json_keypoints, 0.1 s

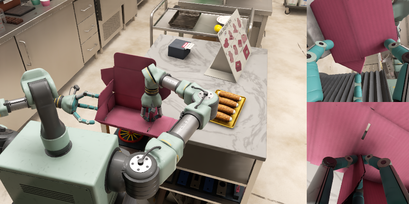R 523 -123 14, -7 2 -100, 21 98 0, 0, tips 0 -9 142, 6 6 143, -5 5 143. L 461 118 77, 12 -97 -19, 19 -17 97, 115, tips 0 68 146, 55 -32 147, -55 -32 147. Base. Camera -391 -350 867, 76 18 -62, 23 -97 0
{"right": {"points": [530.8, -125.2, 133.4, 520.6, -133.1, 13.7, 524.8, -113.5, 13.7], "thumb": [0.0, -8.6, 142.4], "index": [6.1, 5.9, 142.8], "middle": [-4.9, 4.5, 142.6]}, "left": {"points": [446.4, 234.8, 100.4, 473.7, 106.7, 142.6, 448.5, 129.1, 12.3], "thumb": [0.0, 68.2, 146.1], "index": [55.4, -32.0, 146.6], "middle": [-55.0, -31.8, 146.9]}, "base": [0.0, 0.0, 0.000]}

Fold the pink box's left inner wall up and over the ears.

{"right": {"points": [532.3, -126.3, 119.0, 519.1, -134.3, -0.4, 523.4, -114.3, -0.5], "thumb": [0.0, -2.3, 140.1], "index": [-3.0, -1.3, 136.8], "middle": [4.3, -2.6, 136.8]}, "left": {"points": [447.2, 223.6, 94.5, 472.5, 98.5, 131.5, 458.4, 114.5, 19.5], "thumb": [0.0, 53.2, 147.1], "index": [43.4, -25.0, 147.6], "middle": [-44.0, -25.8, 147.9]}}
